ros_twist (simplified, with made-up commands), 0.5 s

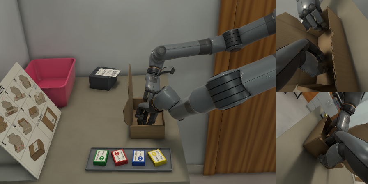R 647 -33 811, 24 20 -95, -27 95 13, 3, tips 16 39 122, 25 58 123, 6 59 124, -14 43 57. L 627 117 801, 25 17 -95, -66 75 -4, 17, tips 18 -30 124, 25 -63 124, 6 -64 125, -13 -40 67. Base. Camera 315 1142 1577, 27 -82 -50, -95 -30 -3

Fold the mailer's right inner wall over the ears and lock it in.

right_twist: {linear: {x: 0.023, y: -0.003, z: -0.001}, angular: {x: 0.00, y: 0.01, z: 0.00}}
right_gripper: {position: 0.008}
right_thumb: {thumb_x: -0.013, thumb_y: -0.074, thumb_z: 0.039}
right_index: {index_x: 0.002, index_y: 0.039, index_z: 0.016}
right_middle: {middle_x: 0.000, middle_y: 0.044, middle_z: 0.021}
right_ring: {ring_x: 0.000, ring_y: 0.000, ring_z: 0.000}
left_twist: {linear: {x: 0.025, y: -0.002, z: 0.000}, angular: {x: 0.00, y: 0.00, z: 0.00}}
left_gripper: {position: 0.019}
left_thumb: {thumb_x: -0.003, thumb_y: 0.001, thumb_z: -0.001}
left_index: {index_x: 0.000, index_y: 0.000, index_z: 0.002}
left_middle: {middle_x: 0.000, middle_y: 0.000, middle_z: 0.000}
left_ring: {ring_x: 0.000, ring_y: 0.000, ring_z: 0.000}
cmd_vel: {linear: {x: 0.000, y: 0.000}, angular: {z: -0.002}}
